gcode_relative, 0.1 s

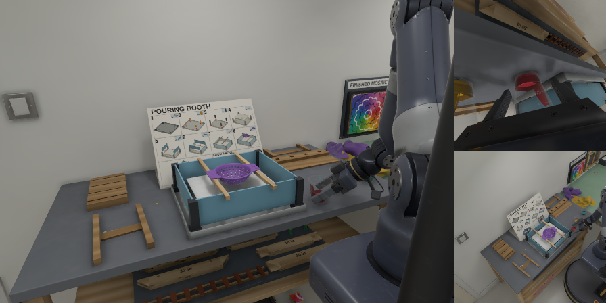R 396 -24 28, 50 55 -67, -73 68 1, 84. Base. Camera -238 467 443, 90 -28 -34, -31 -95 -4

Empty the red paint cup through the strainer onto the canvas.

G4 P0
